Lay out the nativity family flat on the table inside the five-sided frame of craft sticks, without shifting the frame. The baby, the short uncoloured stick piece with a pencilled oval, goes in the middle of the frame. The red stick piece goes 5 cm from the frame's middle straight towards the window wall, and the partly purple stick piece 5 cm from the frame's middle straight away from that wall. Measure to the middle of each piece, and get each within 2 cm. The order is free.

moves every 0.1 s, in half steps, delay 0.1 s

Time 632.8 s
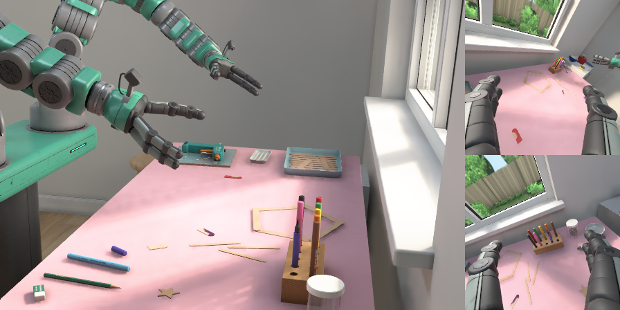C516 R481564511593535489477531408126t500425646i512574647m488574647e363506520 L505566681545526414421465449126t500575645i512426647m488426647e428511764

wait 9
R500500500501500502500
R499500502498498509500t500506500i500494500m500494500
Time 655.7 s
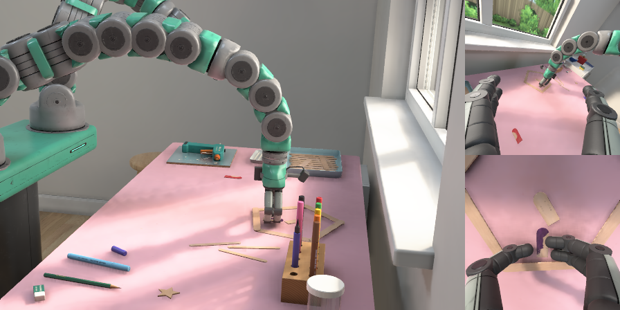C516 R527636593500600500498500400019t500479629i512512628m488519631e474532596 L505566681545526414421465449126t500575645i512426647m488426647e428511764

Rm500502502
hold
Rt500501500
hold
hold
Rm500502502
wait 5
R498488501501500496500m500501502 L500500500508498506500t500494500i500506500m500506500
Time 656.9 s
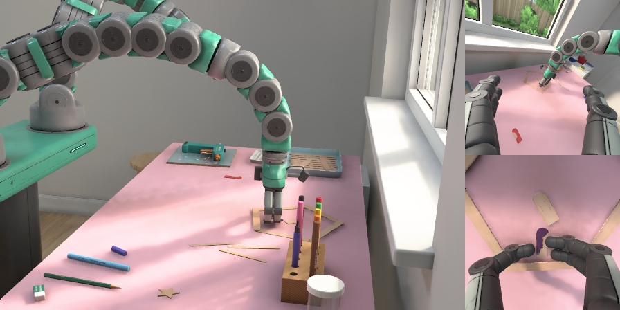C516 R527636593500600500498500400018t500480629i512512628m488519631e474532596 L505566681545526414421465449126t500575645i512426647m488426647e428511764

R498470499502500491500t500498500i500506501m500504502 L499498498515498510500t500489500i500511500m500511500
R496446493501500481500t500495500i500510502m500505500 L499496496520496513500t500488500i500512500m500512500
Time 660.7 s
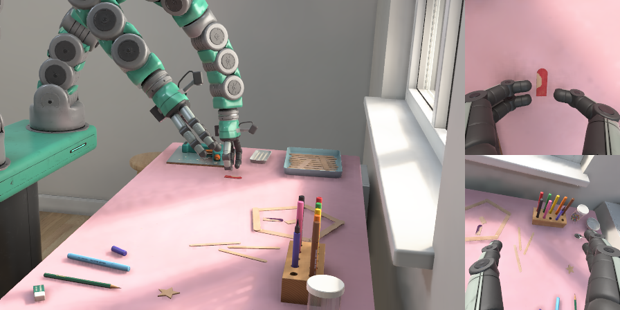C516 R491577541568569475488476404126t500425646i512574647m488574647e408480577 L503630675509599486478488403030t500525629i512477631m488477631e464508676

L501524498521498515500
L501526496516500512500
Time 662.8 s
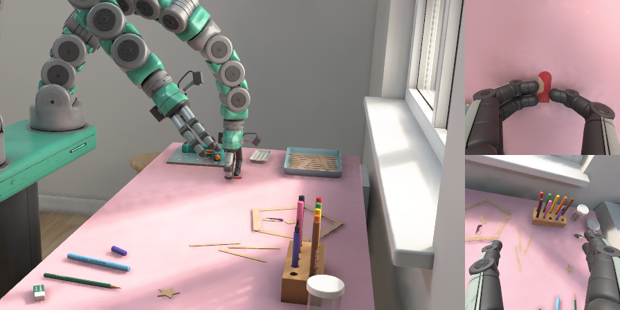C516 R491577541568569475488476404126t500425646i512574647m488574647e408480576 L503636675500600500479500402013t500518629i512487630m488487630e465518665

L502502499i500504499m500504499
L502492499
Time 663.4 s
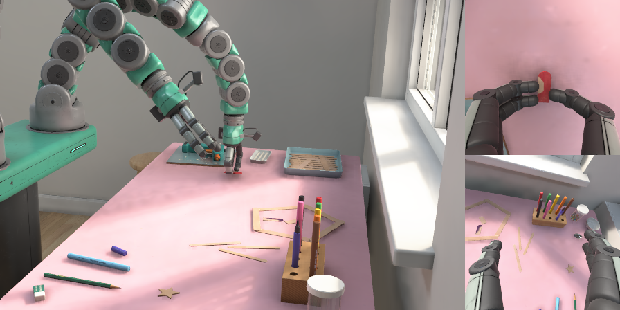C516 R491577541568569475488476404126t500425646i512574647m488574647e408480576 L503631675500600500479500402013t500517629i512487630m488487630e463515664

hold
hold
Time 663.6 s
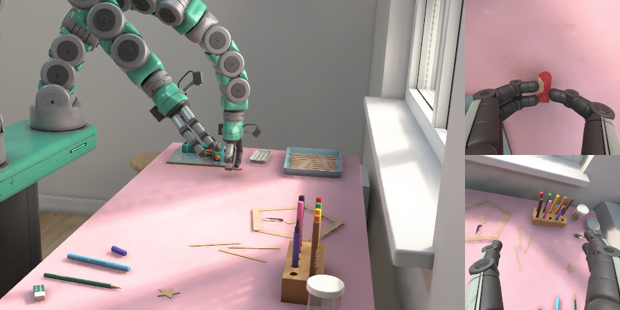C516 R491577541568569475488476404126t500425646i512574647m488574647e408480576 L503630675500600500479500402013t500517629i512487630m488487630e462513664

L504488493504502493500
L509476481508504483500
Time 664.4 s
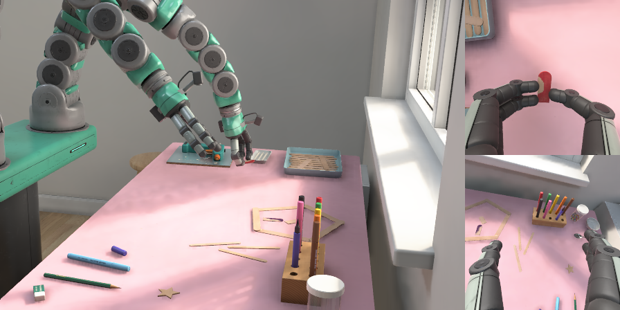C516 R491577541568569474488476404126t500425646i512574647m488574647e408480577 L513620658530595507476515404013t500517629i512487630m488487630e447510647

L551502404504506465500e466542435
L552502401502508466500e475542443
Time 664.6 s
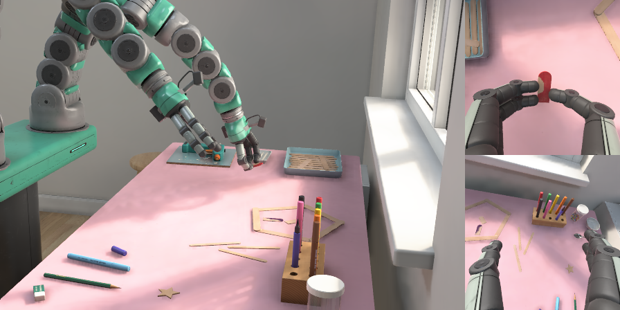C516 R491577541568569474488476404126t500425646i512574647m488574647e408480577 L518620648541591508476519405013t500517629i512487630m488487630e443514640

L556502400500508466500e479546452
L556500400499508467500e480556460
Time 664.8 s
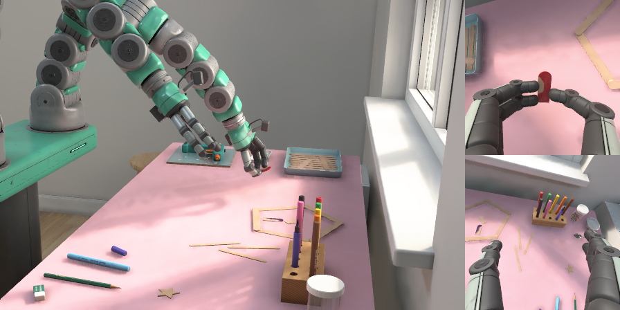C516 R491577541568569474488476404126t500425646i512574647m488574647e408480577 L524620638551586508476523406013t500517629i512487630m488487630e440519634

L553502405496508474500e495552476
L548504409497508482500e520536490
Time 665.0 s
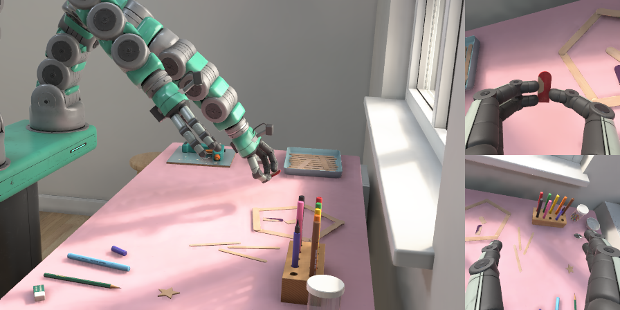C516 R491577541568569474488476404126t500425646i512574647m488574647e408480577 L530620627561579506476526406013t500517629i512487630m488487630e438525629

L547504413495508497500e556508506
L547500419491508513500e591486517
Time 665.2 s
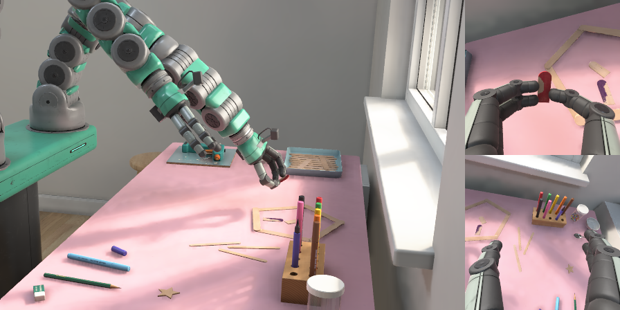C516 R491577541568569474488476404126t500425646i512574647m488574647e408480577 L535620618564577505475527407013t500517629i512487630m488487630e440529628

L549498425492506521500e609482524
R500500500 L548502431492506523500e609496524
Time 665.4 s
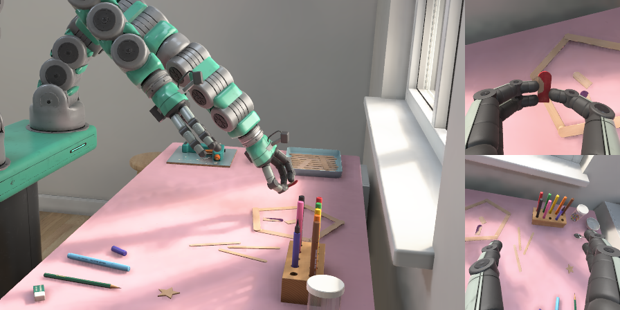C516 R491577541568569474488476404126t500425646i512574647m488574647e408480577 L539620609559581501471522407013t500517629i512487630m488487630e448528630

L546506436493508525500e605512517
L541516442493508527500e597526509
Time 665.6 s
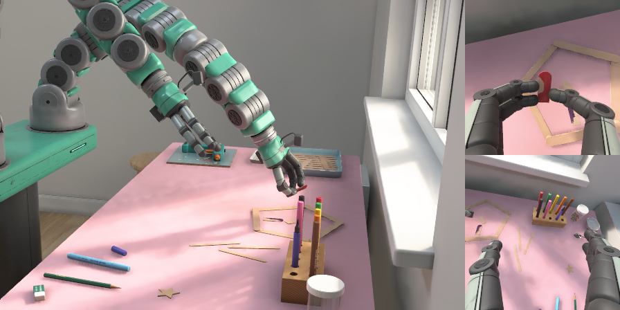C516 R491577541568569474488476404126t500425646i512574647m488574647e408480577 L544621601552585498467517407013t500517629i512487630m488487630e460528632

L535526450495508525500e588542501
L530534460495506525500e577556498
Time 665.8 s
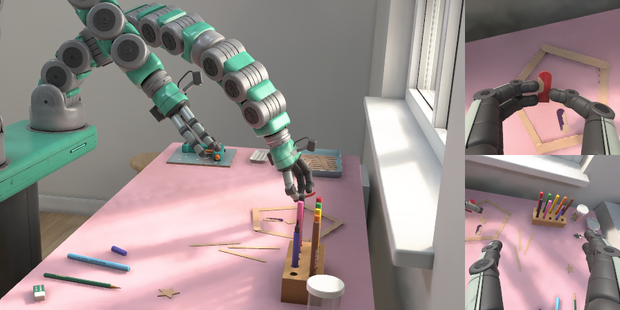C516 R491577541568569474488476404126t500425646i512574647m488574647e408480577 L548622595543590495463512408013t500517629i512487630m488487630e470530633

L524538468495506526500e568564498
L517540480495506526500e558570499
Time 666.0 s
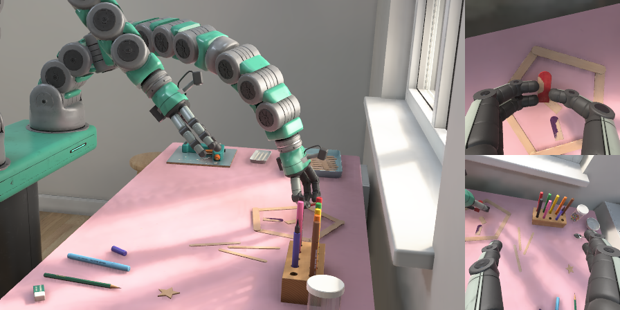C516 R491577541568569474488476404126t500425646i512574647m488574647e408480577 L551626591534594493461507408013t500517629i512487630m488487630e479536633

L510538491497506520500e539558499
L506532498497504511500e523542499
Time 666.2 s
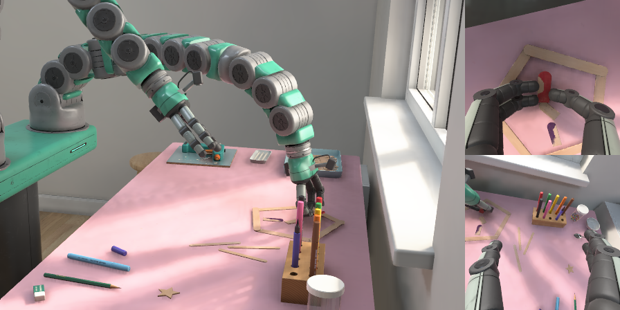C516 R491577541568569474488476404126t500425646i512574647m488574647e408480577 L552630589525596491458502409013t500517629i512487630m488487630e485544632

L500522500500502506500
L502510499t500496499i500503499m500503499
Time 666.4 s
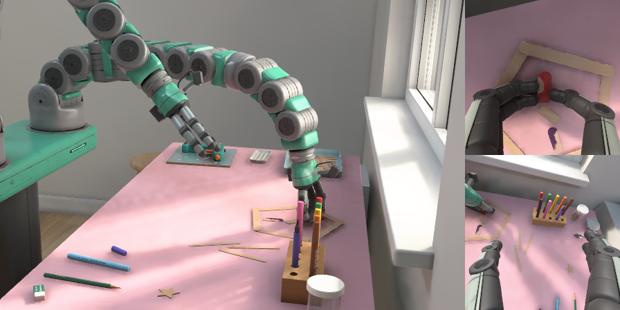C516 R491577541568569475488476404126t500425646i512574647m488574647e408480576 L552634589521597490457500410013t500517629i512487630m488487630e488549632

Lt500499500i500501500m500501500
Lt500501500i500499500m500499500
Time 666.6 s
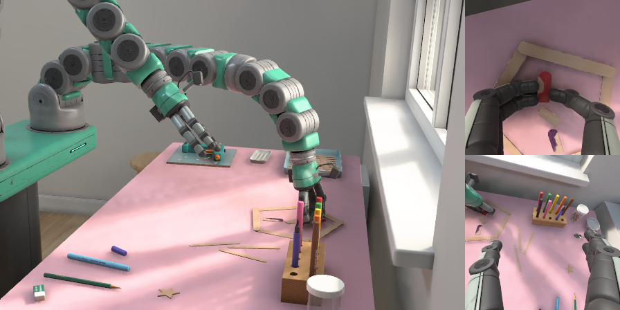C516 R491577541568569475488476404126t500425646i512574647m488574647e408480576 L552635589521597490457500410013t500517630i512487630m488487630e489551632

Lt500502500i500498500m500498500
Lt500503500i500497500m500497500
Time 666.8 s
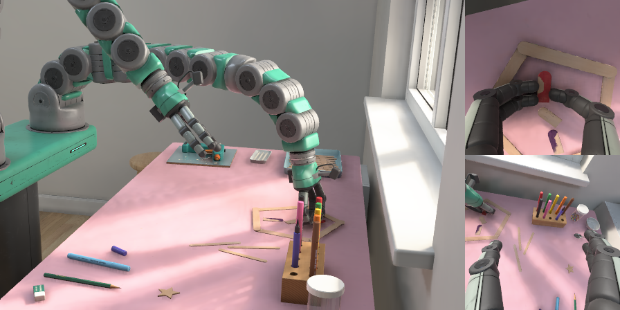C516 R491577541568569475488476404126t500425646i512574647m488574647e408480576 L552635589521597490457500410013t500518630i512487630m488487630e489551632

Lt500501500i500497500m500497500
Lt500499500
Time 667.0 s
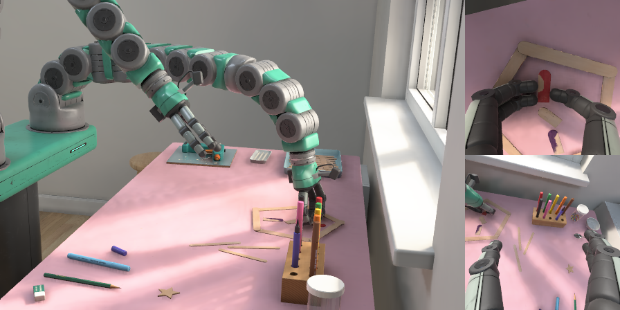C516 R491577541568569475488476404126t500425646i512574647m488574647e408480576 L552635589521597490457500410017t500519630i512485630m488485631e489551632

Lm500498500
Li500499500
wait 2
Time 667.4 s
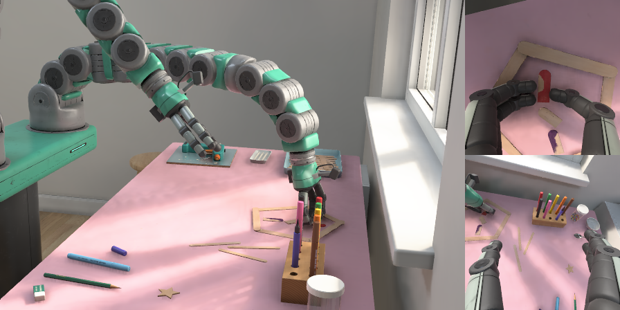C516 R491577541568569475488476404126t500425646i512574647m488574647e408480576 L552635589521597490457500410017t500518630i512484630m488483631e489551632

L500488500497500497500
L498476499494500493500t500503500i500497500m500497500
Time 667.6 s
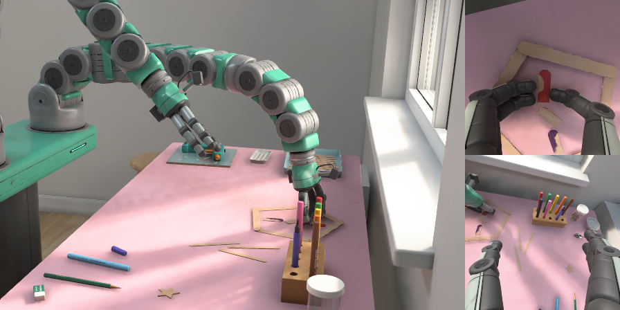C516 R491577541568569475488476404126t500425646i512574647m488574647e408480576 L552635589521597490457500410017t500518630i512483631m488483631e489551632

L492460502490500486500t500506500i500494500m500494500e474434518
R500500500498500501500 L483452507489500483500i500494500e460426528
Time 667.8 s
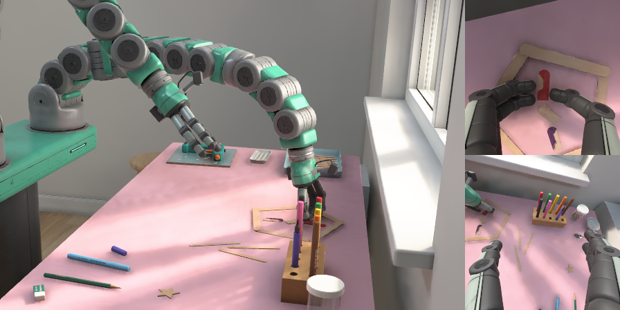C516 R491577541568569475488476404126t500425646i512574647m488574647e408480576 L552632588524596487457499410020t500519630i512482631m488482631e487547633

L477452515488500481500t500503500i500496500m500497500e448428530
L472456517489502483500t500507501i500493500m500493500e441434520
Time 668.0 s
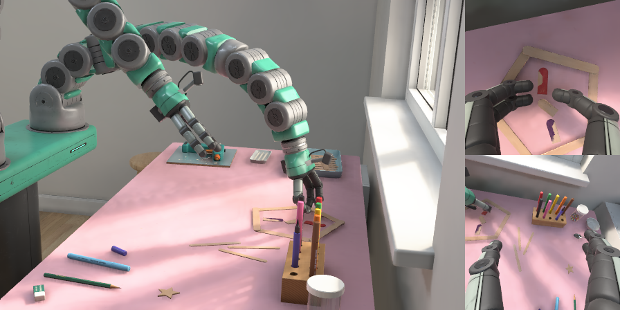C516 R491577541567569474489475404126t500425646i512574647m488574647e408480577 L550626590531594483457498410028t500523630i512478631m488478631e483539636

L471458521487502483500t500511501i500489502m500489502
L468458520487500483500t500514507i500485509m500485509
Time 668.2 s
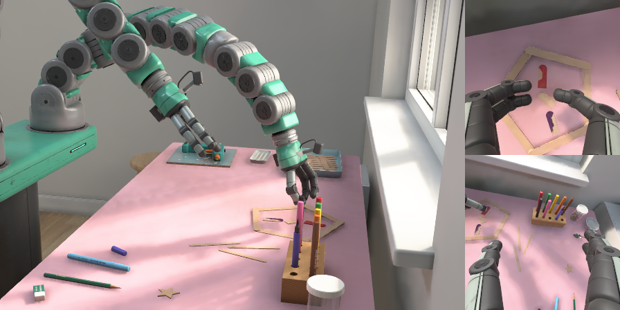C516 R491577541567569474489475404126t500425646i512574647m488574647e408480577 L547622591537591479456497410033t500526630i512476631m488476631e477531638

L467456522489500483500t500516514i500483515m500483515
L466454520489500483500t500518514i500481513m500481513
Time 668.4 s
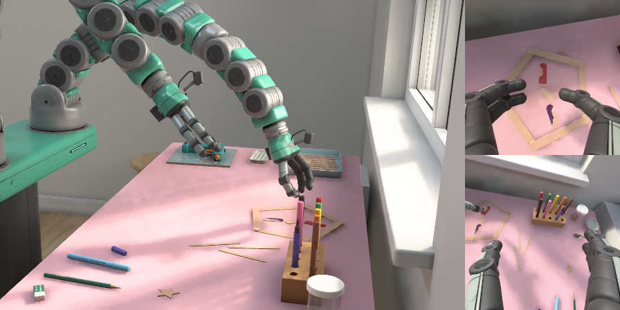C516 R491577541567569474489475404126t500425646i512574647m488574647e408480577 L544617593543587474456496411051t500535634i512466636m488466636e469524638

L474458518489500483500t500519509i500481508m500481508
L482468510492500486500t500519503i500484502m500484502
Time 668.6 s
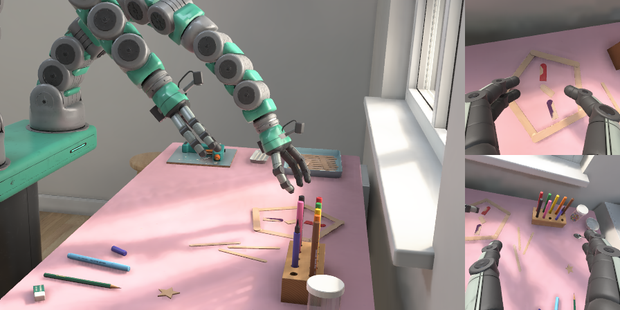C516 R491577541567569474489475404126t500425646i512574647m488574647e408480577 L541612596549582470455495411075t500546644i512454645m488454645e462518637

L485476506493500490500t500518501i500484501m500483501
L487476506493500492500t500516500i500483500m500483500
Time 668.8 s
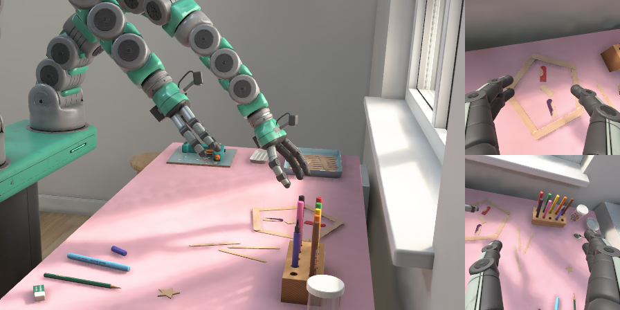C516 R491577541567569474489475404126t500425646i512574647m488574647e408480577 L539609597553579468455494411096t500558646i512444647m488444647e460513638

R500500500 L487474506495498489500t500512500i500484500m500484500
L491478505495498489500t500507500
